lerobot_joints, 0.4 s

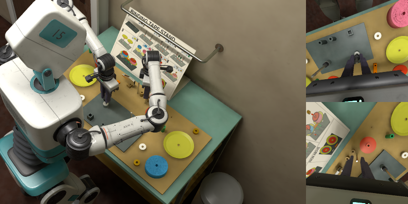R joints 84 16 -83 73 -97 93 106, 535 -70 96, 0 0 -100, -77 -64 0, 29. L joints 106 16 -111 111 -80 70 -90, 362 28 90, 0 0 -100, 0 100 0, 22. Torso joints 328. Base. Camera -263 -817 1574, 44 38 -82, 76 -64 11
{"right_j1.pos": 83.7, "right_j2.pos": 15.9, "right_j3.pos": -83.1, "right_j4.pos": 72.6, "right_j5.pos": -97.1, "right_j6.pos": 93.2, "right_j7.pos": 106.1, "right_grip.pos": 23, "left_j1.pos": 106.4, "left_j2.pos": 16.1, "left_j3.pos": -111.1, "left_j4.pos": 110.7, "left_j5.pos": -80.1, "left_j6.pos": 69.6, "left_j7.pos": -90.2, "left_grip.pos": 17, "t1.pos": 328.0, "forward.pos": 0.0, "left.pos": 0.0, "turn_left.pos": 0.0}

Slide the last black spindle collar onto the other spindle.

{"right_j1.pos": 81.9, "right_j2.pos": 15.9, "right_j3.pos": -84.1, "right_j4.pos": 72.2, "right_j5.pos": -98.4, "right_j6.pos": 91.2, "right_j7.pos": 105.9, "right_grip.pos": 23, "left_j1.pos": 103.6, "left_j2.pos": 14.7, "left_j3.pos": -114.6, "left_j4.pos": 110.0, "left_j5.pos": -84.1, "left_j6.pos": 66.0, "left_j7.pos": -89.0, "left_grip.pos": 14, "t1.pos": 329.2, "forward.pos": -0.1, "left.pos": 0.0, "turn_left.pos": 0.0}
